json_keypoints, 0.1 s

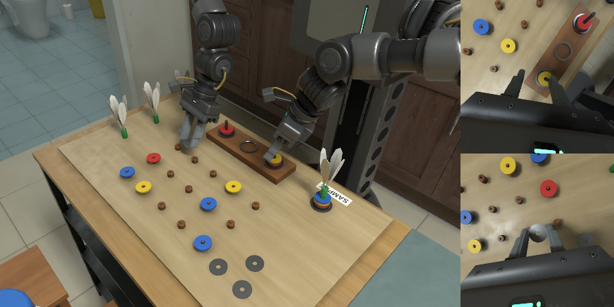R 597 -60 67, 43 1 -90, 3 -100 0, 36. L 478 133 102, 21 -37 -91, -87 -49 0, 50. Base. Camera 969 605 648, -47 -61 -64, -80 61 0
{"right": {"points": [545.4, -62.2, 175.7, 595.7, -32.5, 67.3, 597.4, -88.4, 67.1]}, "left": {"points": [453.5, 177.6, 210.7, 447.7, 116.1, 102.0, 508.6, 149.9, 102.0]}, "base": [0.0, 0.0, 0.000]}

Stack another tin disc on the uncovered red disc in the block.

{"right": {"points": [481.6, -66.2, 196.6, 529.0, -33.4, 88.1, 535.6, -85.7, 88.0]}, "left": {"points": [499.3, 216.1, 207.5, 490.9, 154.9, 98.9, 553.2, 186.0, 98.8]}}
